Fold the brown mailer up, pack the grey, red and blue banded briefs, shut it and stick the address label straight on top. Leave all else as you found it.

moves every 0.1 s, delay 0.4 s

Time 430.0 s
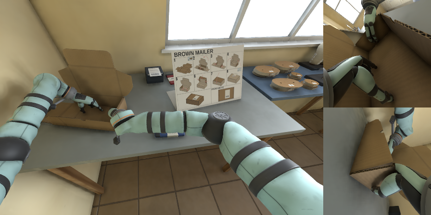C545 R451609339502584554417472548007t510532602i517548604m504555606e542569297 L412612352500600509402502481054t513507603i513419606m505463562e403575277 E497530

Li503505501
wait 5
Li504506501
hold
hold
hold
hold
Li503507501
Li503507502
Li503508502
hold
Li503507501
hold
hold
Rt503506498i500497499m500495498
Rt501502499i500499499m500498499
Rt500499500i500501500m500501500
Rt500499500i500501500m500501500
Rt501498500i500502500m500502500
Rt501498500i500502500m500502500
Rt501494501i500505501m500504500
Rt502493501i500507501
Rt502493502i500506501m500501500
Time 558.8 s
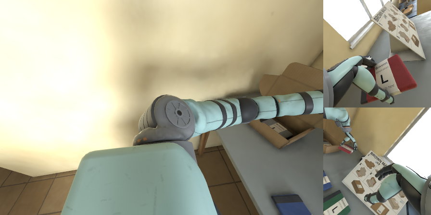C545 R606572195510597523592482536053t513507605i517572605m503572605e553535107 L644606282488598482416500554081t512510603i517412605m504410605e561581317 E583544

L502498495 B498499506
L502498495 B499499505
L501498496501501500500 B499500505
L501498497 B499500504
L500498498 B499499503
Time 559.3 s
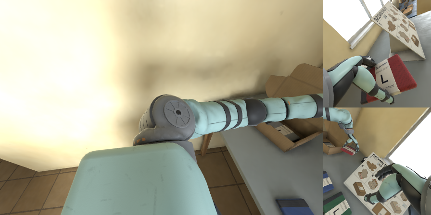C545 R606572195510597523592482536053t513507605i517572605m503572605e553535107 L646606278488598482417500556081t512510603i517412605m504410605e563579313 E583544

hold
L499498499 B500500501
L499498499499501499500
hold
L499498501500500500500i500511503
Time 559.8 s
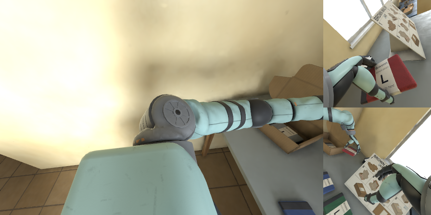C545 R606572195510597523592482536053t513507605i517572605m503572605e553535107 L648606276488598483418499557081t512510603i517412605m504410605e564577310 E583544

hold
L498498500
hold
hold
E498500
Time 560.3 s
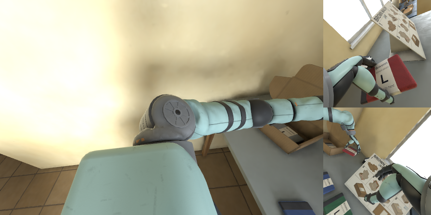C545 R606572195510597523592482536053t513507605i517572605m503572605e553535107 L648606276488598482418500557081t512510603i518412605m504410605e564577310 E583544

E482500
E454500
E420500
E390500
E369500
E360500
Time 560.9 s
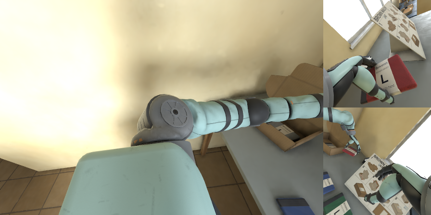C546 R608572203509597524589482542053t513507605i517572605m503572605e561535111 L644606286489598482414500551081t512510603i518412605m504410605e558577315 E579544

E364500
E381500
E409500
E445500
hold
